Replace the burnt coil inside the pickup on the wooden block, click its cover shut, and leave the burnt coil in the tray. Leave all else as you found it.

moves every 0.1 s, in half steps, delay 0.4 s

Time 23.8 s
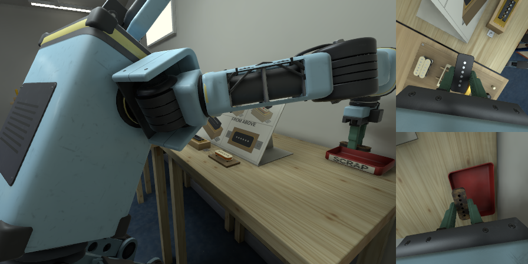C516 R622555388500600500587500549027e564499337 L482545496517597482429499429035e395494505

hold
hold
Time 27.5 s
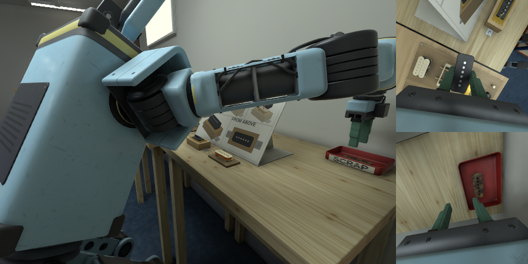C516 R616550380500600500588500547050e558498331 L480545495517597482427500431035e394494507

B489535471
B489535471
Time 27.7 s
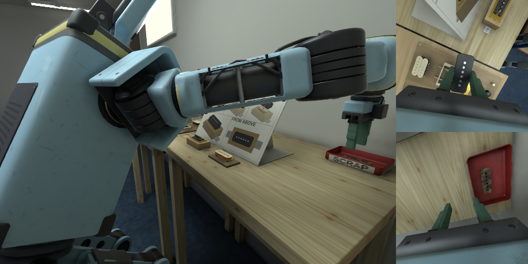C516 R611550375500600500590500544050e552498329 L479545495516597482425500434035e393494509

B490534472
B490532474
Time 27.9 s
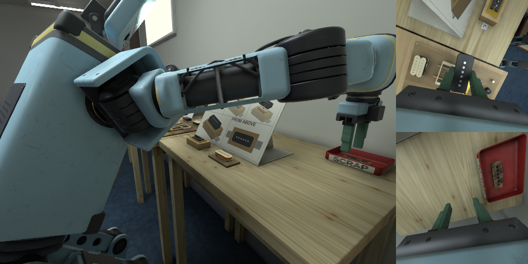C516 R601549368500600500592500539050e538498324 L475545495516597481422500438035e390494515

B491529476
B492524479
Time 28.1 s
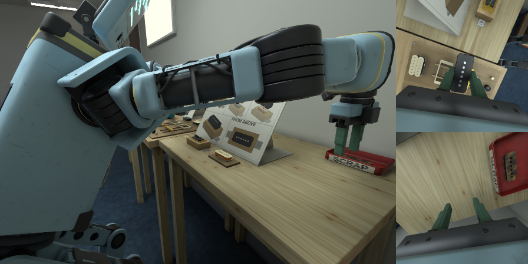C516 R595550364500600500593500536050e533498323 L474545495515597480420500440035e390494516

B494519484
B496514489
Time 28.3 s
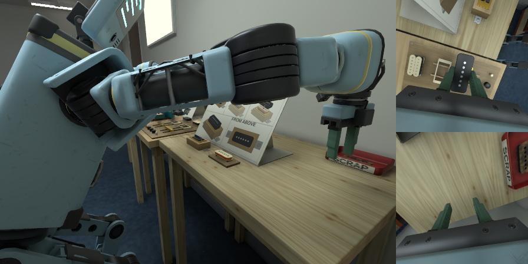C516 R587549359500600500595500532050e523498321 L471545495514597480417500444035e388494520

B497508493
hold
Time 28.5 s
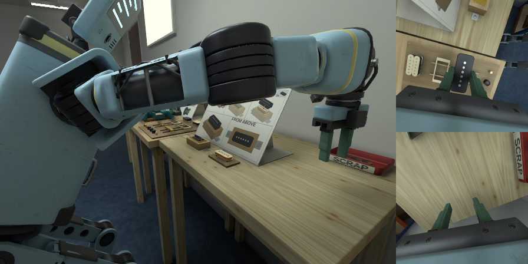C516 R581549355500600500596500529050e515498319 L470545496513597479415500447035e387494524

hold
hold
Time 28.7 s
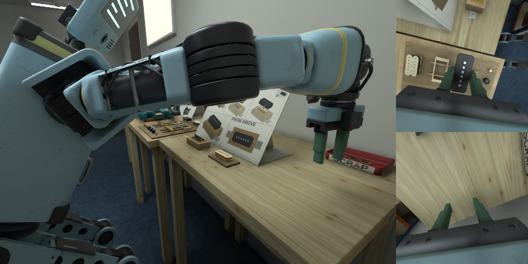C516 R576549353500600500596500527050e507498318 L468545496513597479414500449035e387494527

hold
hold
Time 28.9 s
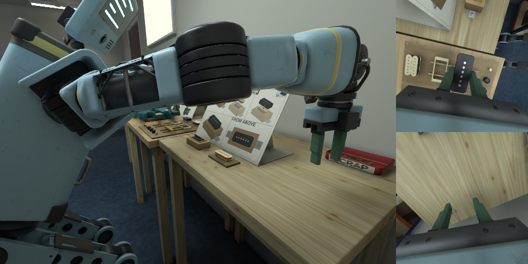C516 R575549352500600500597500526050e506498318 L468545496513597478414500449035e387494527

hold
hold
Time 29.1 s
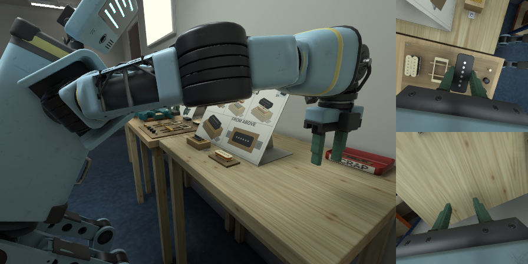C516 R575550352500600500597500526050e506498318 L469545495513597479414500449035e387494527

R500482500
R500460502
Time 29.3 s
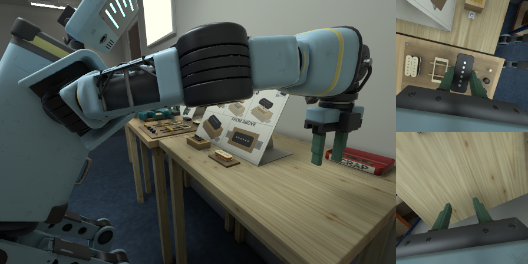C516 R575549352500600500597500526050e506498318 L468545496513597479414500449035e387494527

R497438504
R490430510
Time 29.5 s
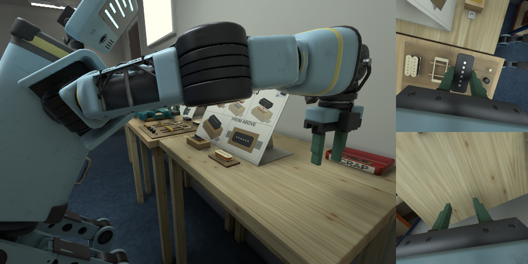C516 R575549352500600500597500526050e506498318 L468545496513597479414500449035e387494527

R468450533500496500500
R443482553500492500500
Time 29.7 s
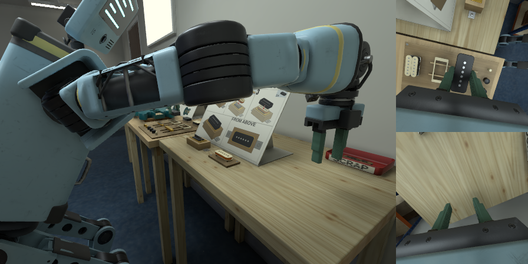C516 R575547352500600500597500526050e506497318 L468545496513597479414500449035e387494527

R431508563500490500500
R429522566500490500500
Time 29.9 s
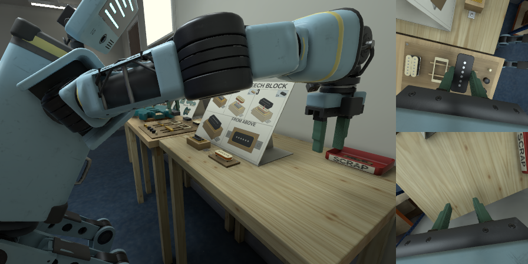C516 R575540353500600501596500526050e506495319 L468545496513597479414500449035e387494527

R428528568502490502500
R428530568502490502500e501512496
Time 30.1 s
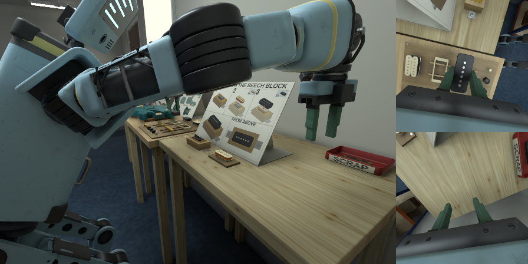C516 R570535357500600500596500528050e505493318 L468545496513597479414500449035e387494527

R428530568502490500500
R426528568502490500500
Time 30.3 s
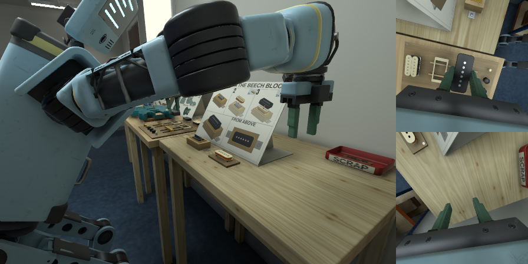C516 R560537366501600500594499533050e504493315 L468545496513597479414500449035e387494527

R426526568502490502500
R428528568500492502500
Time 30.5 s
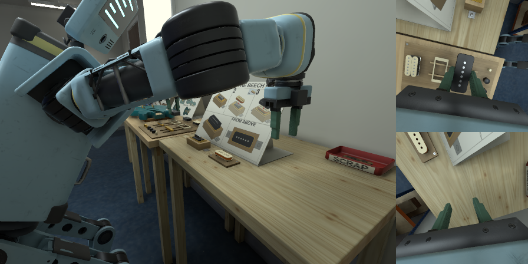C516 R555539371500600500593500535050e503493314 L468545496513597479414500449035e387494527

R428528568500490502500
R429528566502490500500e514494533
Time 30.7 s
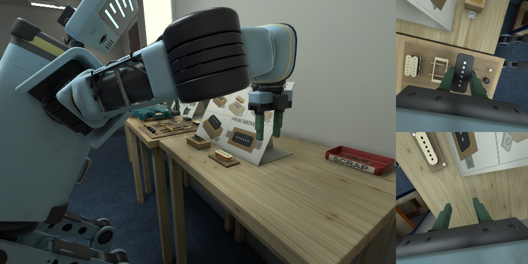C516 R547543378501600500592499539050e504495314 L468545496513597479414500449035e387494527

R434532561502492500500e514498533
R443534553502492500500e514498535
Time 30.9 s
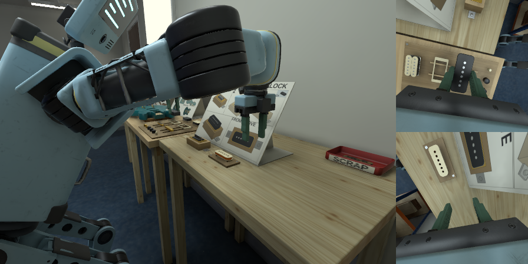C516 R539545385500600500591500542050e504494316 L468545496513597479414500449035e387494527

R463534534
R483532515
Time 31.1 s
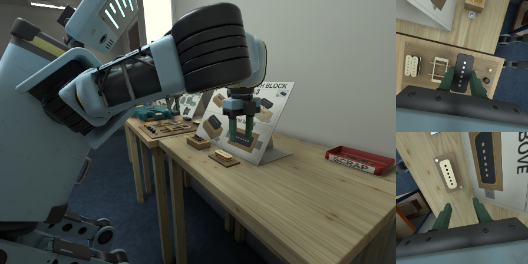C516 R531548393500600500589500545050e506492319 L468545496513597479414500449035e387494527

R495520503
hold
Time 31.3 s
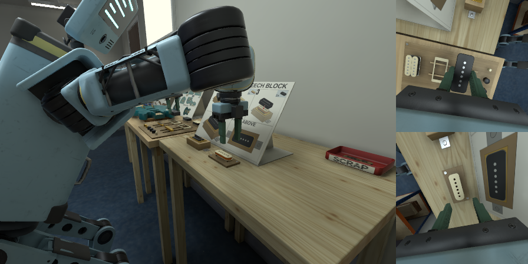C516 R523553400500600500587500549050e508492325 L468545496513597479414500449035e387494527

hold
R500520500
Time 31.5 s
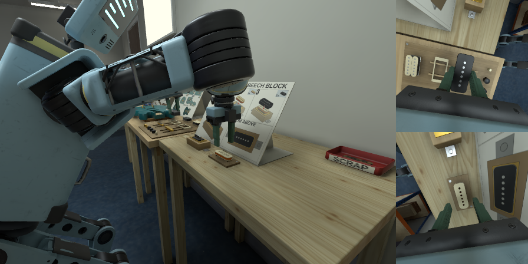C516 R521556402500600500587500549050e509492326 L468545496513597479414500449035e387494527

R502538500
R502544500
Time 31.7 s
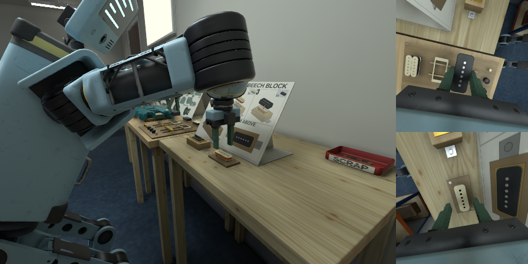C516 R520557402500600500587499549050e509492327 L468545496513597479414500449035e387494527

R502536500
R500520500
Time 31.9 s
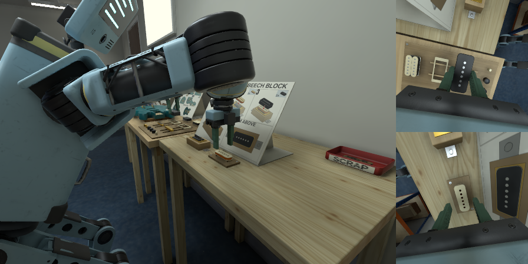C516 R520558402500600501587499549050e509492327 L468545496513597479414500449035e387494527

R500506500
hold
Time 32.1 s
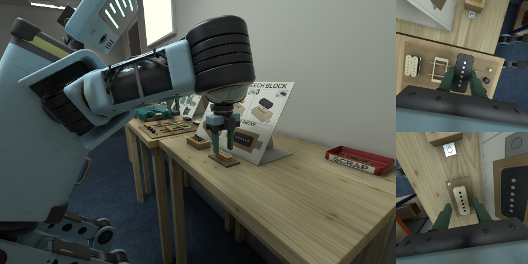C516 R521563402500600500587500549050e509493327 L468545496513597479414500449035e387494527

R500500500500500500460
R500500500500500500460
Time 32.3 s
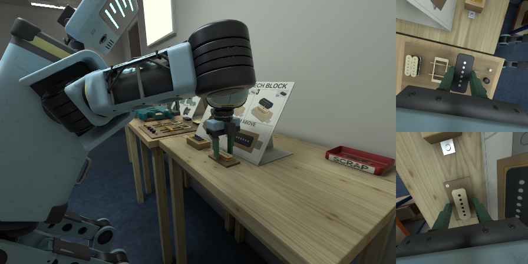C516 R521566402500600500587500549050e510495328 L468545496513597479414500449035e387494527

R500500500500500500460
hold
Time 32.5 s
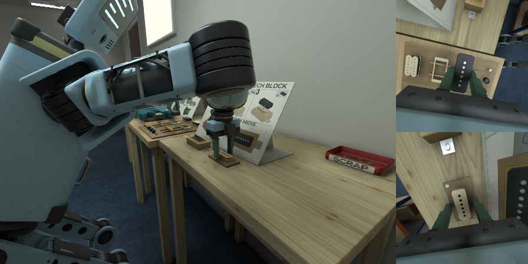C516 R521566402500600500587500549050e510495328 L468545496513597479414500449035e387494527

hold
hold
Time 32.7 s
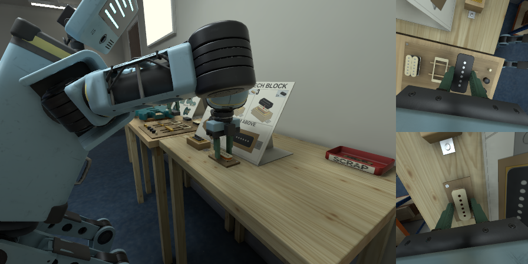C516 R521566402500600500587500549033e510495328 L468545496513597479414500449035e387494527

R500482500
R500460500
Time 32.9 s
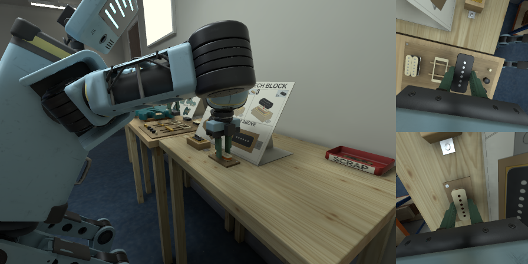C516 R521566402500600500587500549027e510495328 L468545496513597479414500449035e387494527

R495440505
R487434514e497478508
R471446535e503476529
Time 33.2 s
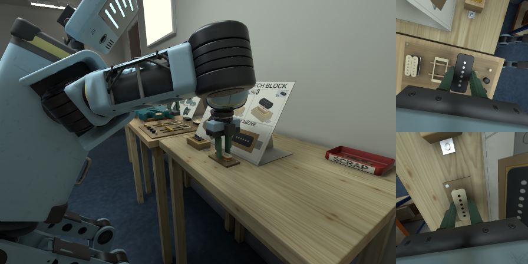C516 R521566402500600500587500549027e510495328 L468545496513597479414500449035e387494527

R453466556e507470552
R440484570e508470565
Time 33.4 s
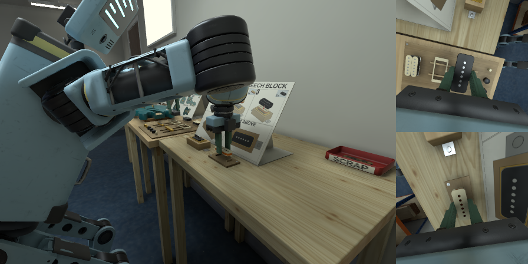C516 R521561402500600501587500549027e509493327 L468545496513597479414500449035e387494527

R435494575e509478575
R438498572
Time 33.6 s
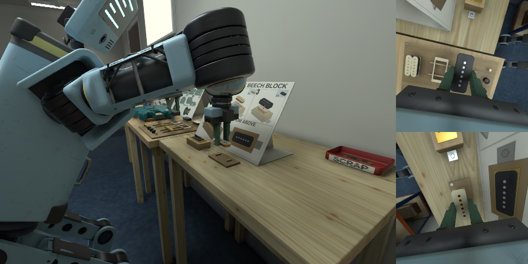C516 R519554405500600500587499549027e509491328 L468545496513597479414500449035e387494527

R444500563
R458500549502500502500
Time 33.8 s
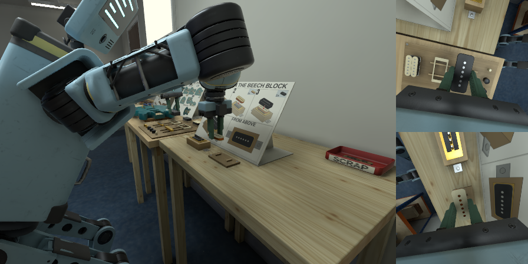C516 R513551411501600500587500549027e510488333 L468545496513597479414500449035e387494527

R471500533
R487500516
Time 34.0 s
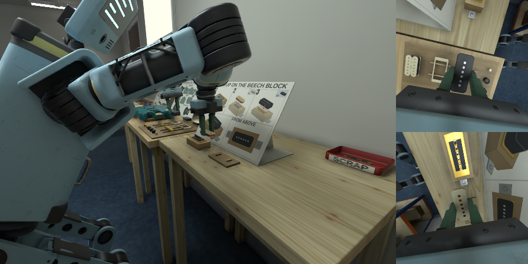C516 R506550420501600500587500549027e511485342 L468545496513597479414500449035e387494527

R497500504
hold
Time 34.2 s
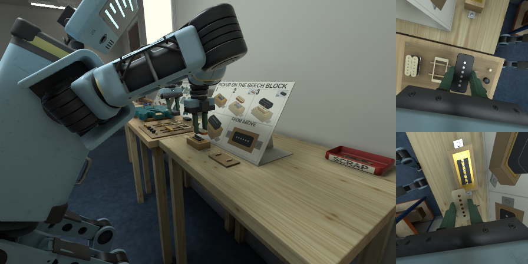C516 R500550426501600500587500549027e511483350 L468545496513597479414500449035e387494527

hold
R501502516
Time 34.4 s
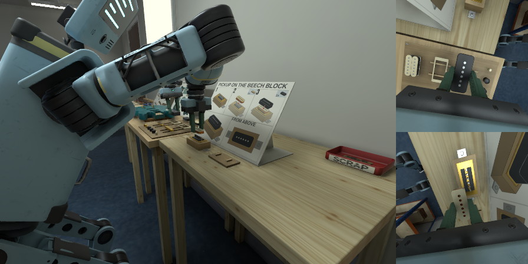C516 R498550429500600500587500549027e510482354 L468545496513597479414500449035e387494527

R502506535
R503514549
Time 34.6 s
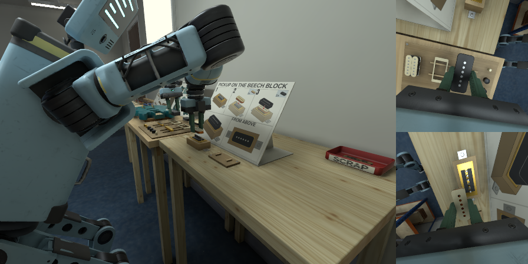C516 R498551429500600500587500549027e510481355 L468545496513597479414500449035e387494527

R504520556e500512555
R503524539e503520539
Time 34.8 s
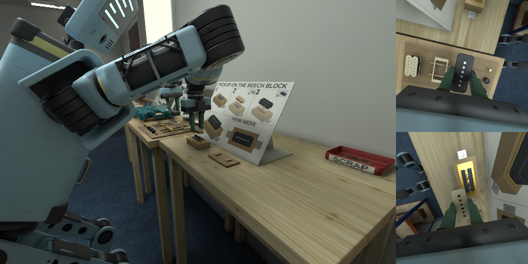C516 R498551429500600500587500549027e510481355 L468545496513597479414500449035e387494527

R503524519e507526518
R501516504
